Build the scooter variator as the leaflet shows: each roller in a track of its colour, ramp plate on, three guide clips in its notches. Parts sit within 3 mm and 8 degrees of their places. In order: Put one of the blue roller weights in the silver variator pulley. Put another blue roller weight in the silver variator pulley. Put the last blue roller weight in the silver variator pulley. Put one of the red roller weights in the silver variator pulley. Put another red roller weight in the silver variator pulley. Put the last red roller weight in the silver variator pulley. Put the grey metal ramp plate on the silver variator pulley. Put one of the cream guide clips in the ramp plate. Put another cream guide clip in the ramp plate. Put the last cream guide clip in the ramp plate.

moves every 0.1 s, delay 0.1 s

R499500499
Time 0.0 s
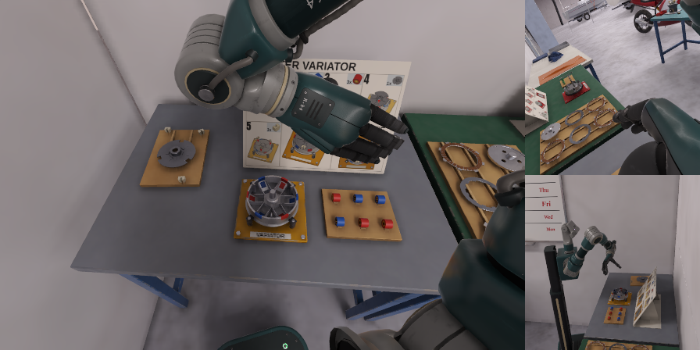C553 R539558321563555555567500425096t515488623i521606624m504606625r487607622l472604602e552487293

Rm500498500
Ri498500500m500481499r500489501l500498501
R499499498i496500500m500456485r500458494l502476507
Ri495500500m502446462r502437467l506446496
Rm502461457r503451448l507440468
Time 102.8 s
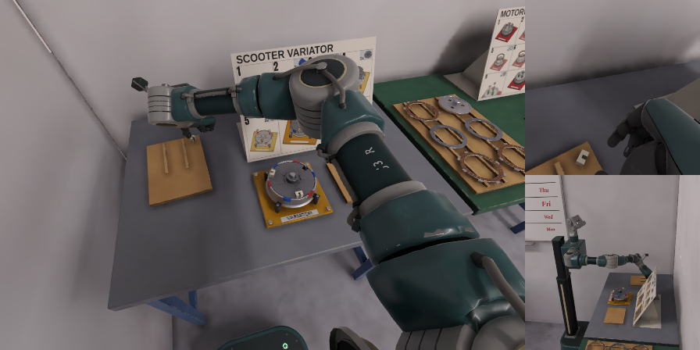C553 R451624384472594518557501582017t515524624i515570626m506543574r490540566l479539559e526555327

hold
hold
hold
R497503502
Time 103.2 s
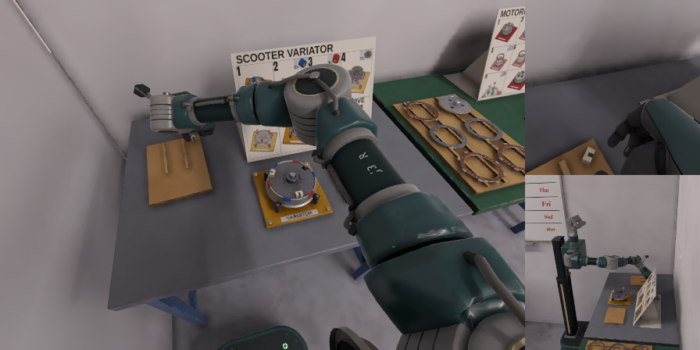C553 R450627385472594520557500582017t515524624i515570626m506543574r490540566l479539559e525559327

R494508506
R491512507500501500500
R491513507t500503500i500496500
R493511505t500505500i500494500
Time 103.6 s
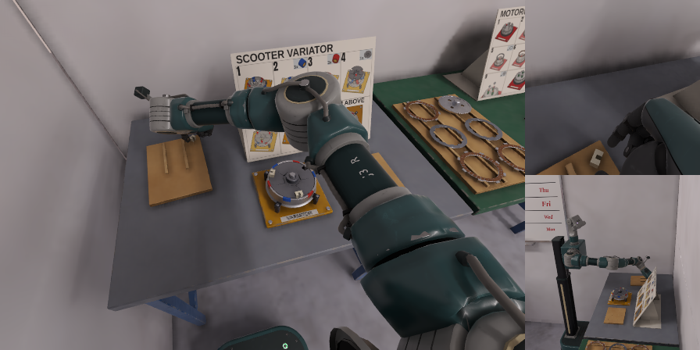C553 R448630387472594520558500582017t515524624i515569626m506543574r490540566l479539559e521561326

R495510502i500494500
R498505500t500504500i500494500
Rt500504500
Rt500504500
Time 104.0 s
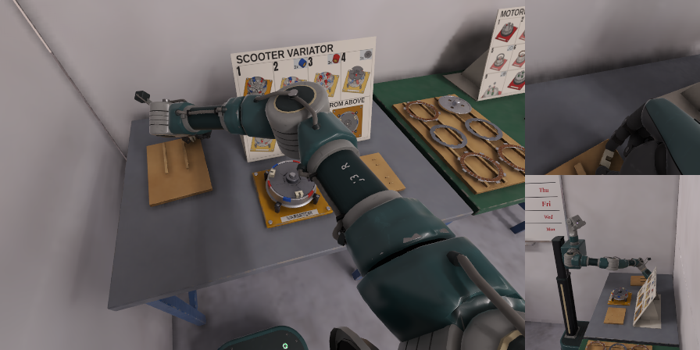C553 R446634389472594520558500582008t515530624i515562626m506543574r490540566l479539559e518565325

Rt500504499i501493498r500501499
Rt500509497i502488496m500500497r500500497l500500498
R499494499t500507498i501490497l501500497
R500483499i501492498m500500497r500500497e501488501
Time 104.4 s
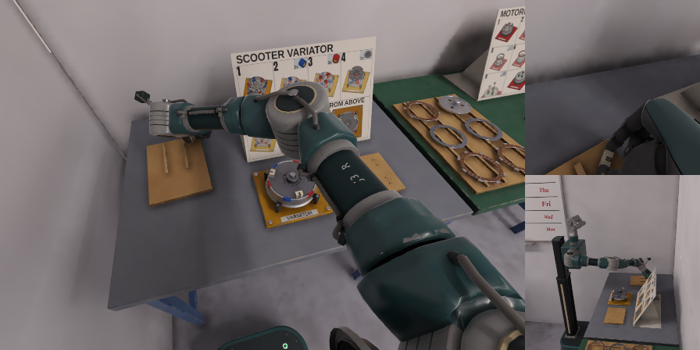C553 R446634389472594520558500582006t515531624i516560625m506544572r490540564l479539558e518565325

R503471495500498500500m500500497r500500497l501501498
R510462489500495500500t501506498i501493498m500500497r500500497l500500498
R520465480500490500500t501505499i501494498m500500497r500500497l500500498
R529473472500484500500t501504499i501495499m500500497r499501498l500501498e554476508
